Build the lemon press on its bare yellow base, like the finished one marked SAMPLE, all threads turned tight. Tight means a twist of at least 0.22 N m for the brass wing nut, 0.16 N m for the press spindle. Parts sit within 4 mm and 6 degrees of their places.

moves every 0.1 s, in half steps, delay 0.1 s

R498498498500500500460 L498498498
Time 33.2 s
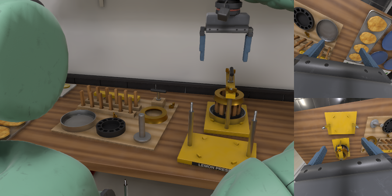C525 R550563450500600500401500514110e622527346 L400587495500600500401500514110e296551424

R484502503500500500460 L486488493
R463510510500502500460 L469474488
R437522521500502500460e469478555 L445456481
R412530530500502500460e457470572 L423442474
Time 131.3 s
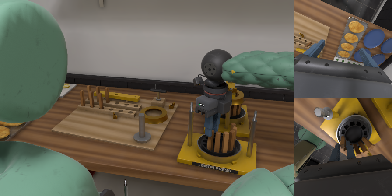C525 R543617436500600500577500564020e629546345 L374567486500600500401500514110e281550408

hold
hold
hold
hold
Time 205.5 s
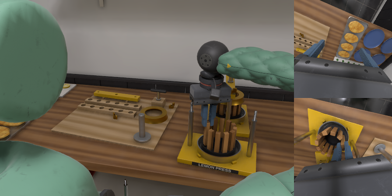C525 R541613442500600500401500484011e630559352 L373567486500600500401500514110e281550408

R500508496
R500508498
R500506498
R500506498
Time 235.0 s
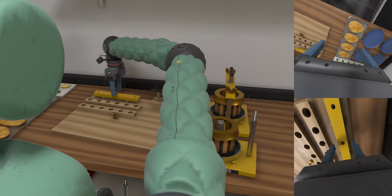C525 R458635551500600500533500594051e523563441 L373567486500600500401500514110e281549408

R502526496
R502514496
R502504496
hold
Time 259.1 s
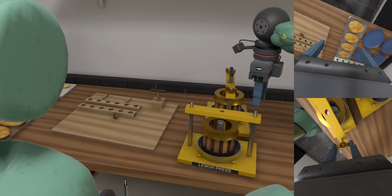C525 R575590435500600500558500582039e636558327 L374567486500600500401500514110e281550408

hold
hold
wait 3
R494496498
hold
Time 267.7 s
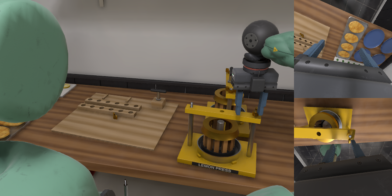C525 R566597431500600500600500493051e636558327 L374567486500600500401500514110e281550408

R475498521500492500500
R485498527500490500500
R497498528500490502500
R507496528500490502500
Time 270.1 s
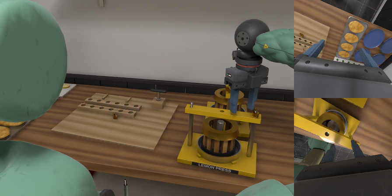C525 R566598437500600500594500534049e635556332 L373567486500600500401500514110e281550408

R531498481500490500500
R521498479
R513498479
R507496484
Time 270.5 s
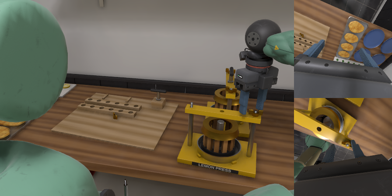C525 R571598434500600500593500538050e636560327 L374567486500600500401500514110e281550408

R502496490
R504500498
R508504504
R510508506
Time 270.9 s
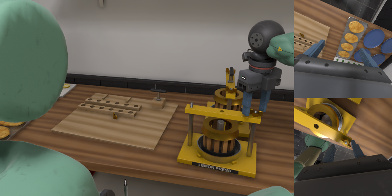C525 R573598434500600500593500538050e637560326 L374567486500600500401500514110e281550408

R510510506
hold
hold
R498496498500500500460
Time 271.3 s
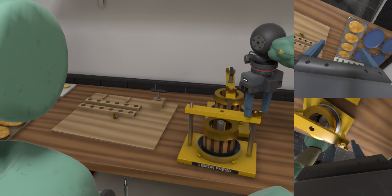C525 R574600435500600500593500538050e637561326 L374567486500600500401500514110e281550408

R498496498500500500460
R498498498500500500460
R498498498500500500473
hold
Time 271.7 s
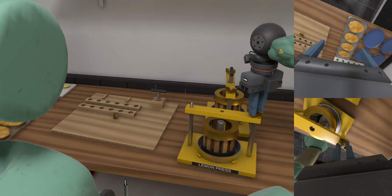C525 R574600435500600500593501538016e637561326 L374567486500600500401500514110e281550408

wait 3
R498498498500540498500
R498498498500580498500e498488510
R498498498500592500500
R498498498500596500500
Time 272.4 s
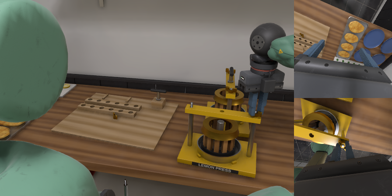C525 R574600435500600500600500509016e637560326 L374567486500600500401500514110e281550408

R498498498500596500500e498494510
R498498498500588500500
R500498498500566500500
R500498498500542500500e498490508
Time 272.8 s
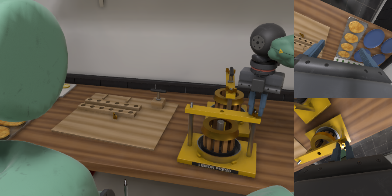C525 R574600435500600500578500437016e637560326 L374567486500600500401500514110e281550408

R500496498500532498500
R500496498500530498500
R500496498500530500500
R500496498500528500500
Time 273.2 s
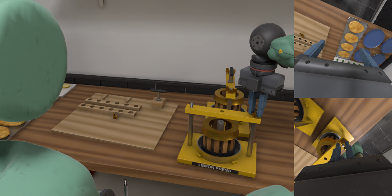C525 R574600435500600500559500419016e636559326 L374567486500600500401500514110e281550408

R500496498500528500500
R500496498500530500500
R500496498500530500500
R500496498500530498500
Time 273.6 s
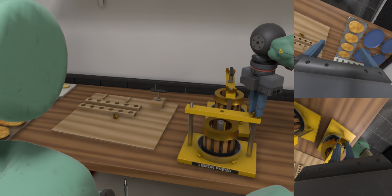C525 R574600435499600500540500408016e637559326 L374567486500600500401500514110e281550408

R500496498500522498500
R498496498500514500500
R498496498500512500500e498488508
R498496498500498500500
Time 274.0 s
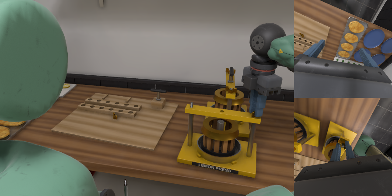C525 R574600435500600500527500404016e636559326 L374567486500600500401500514110e281550408

hold
hold
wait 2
R500496498500500500514
hold
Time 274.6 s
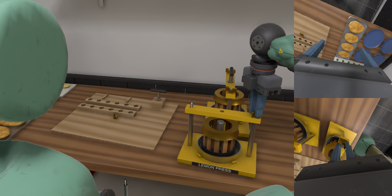C525 R574600435500600500529500404016e636558326 L374567486500600500401500514110e281550408

hold
hold
R498498498
hold
hold
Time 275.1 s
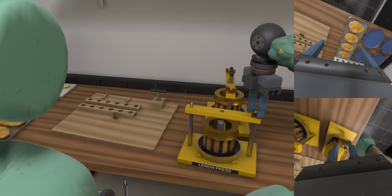C525 R574600435500600500529500404030e636559326 L374567486500600500401500514110e281550408

hold
R498472498
R494450502500500500503
R481454517500494500500
R468474535500486500500
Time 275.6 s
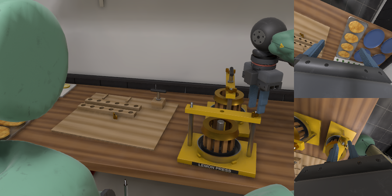C525 R573594436500600500529500404033e635555328 L374567486500600500401500514110e281550408

R449498558500478500500
R434518575500472498500
R424526582502470498500
R416528582502468500500
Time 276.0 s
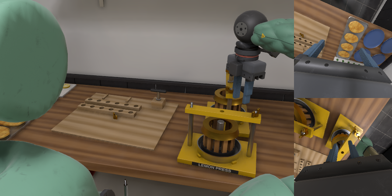C525 R564594448500600499543499410033e631549341 L374567486500600500401500514110e281550408

R412528574500466500500e451470612
R407528564502466500500e447474608
R399528557502466500500e443482607
R397528553502466502500e441492605
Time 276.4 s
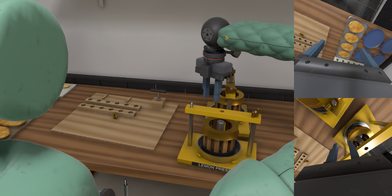C525 R542602466501600499567499426033e618542369 L374567486500600500401500514110e281550408

R395530551502466502500e437500605
R396530549502466500500e433504603
R398530547500468500500e429506599
R396528545500468500500e423506596
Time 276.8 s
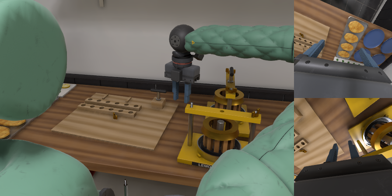C525 R518609478501600500584499446033e604541390 L373567486500600500401500514110e281550408

R396528545502466502500e422510592
R396530547502466502500
R398528547502466500500
R396530547502466500500
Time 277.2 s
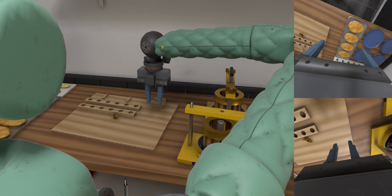C525 R495616488501600500595499469033e587543408 L373567486500600500401500514110e281550408

R398530547500468500500
R400530547500466502500e402528575
R404528544502468502500
R418528536502472500500
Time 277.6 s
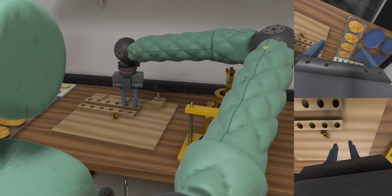C525 R471624499500600499600499494033e568547423 L373567486500600500401500514110e281549408

R447534524502482500500
R477538511502492502500
R496530502
R502514498
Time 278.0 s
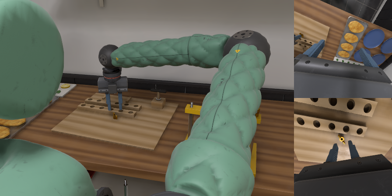C525 R461632504500600500600500506033e561553428 L373567486500600500401500514110e282549408

R500506498
hold
R502498498
hold
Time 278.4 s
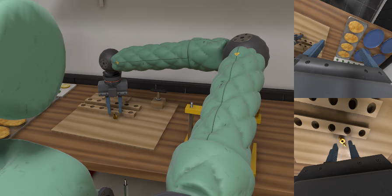C525 R461634504500600500600500506033e560553428 L373567486500600500401500514110e281549408

hold
hold
hold
hold
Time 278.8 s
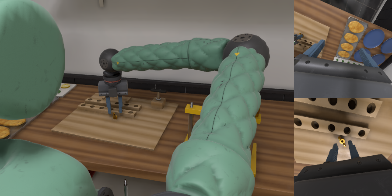C525 R461634504500600500600500506033e561553428 L373567486500600500401500514110e281549408

hold
R504498496
hold
hold
hold
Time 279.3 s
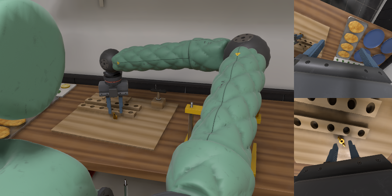C525 R461634504500600500600500506033e561553428 L373567486500600500401500514110e281549408

R498512498
R496526498
R498526496500498500500
R500516496
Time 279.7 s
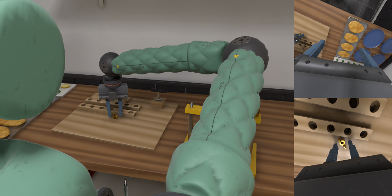C525 R461638504500600500600500507033e560556429 L373567486500600500401500514110e281549408

R500508496
hold
R502498498
R502498498500500500467
hold
